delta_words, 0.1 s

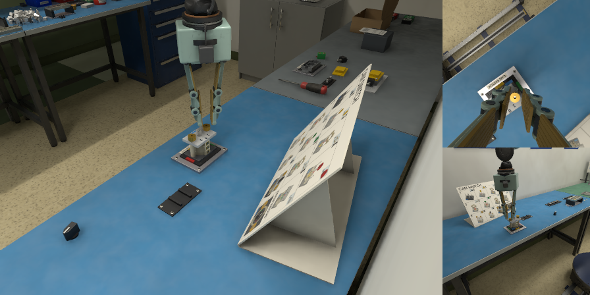R -43 440 746, 0 100 0, 99 0 17, 24. Base. Camera 553, 0 59 81, 100 1 0

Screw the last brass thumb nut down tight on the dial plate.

R left 3 near 1 ccw 20 B500500500
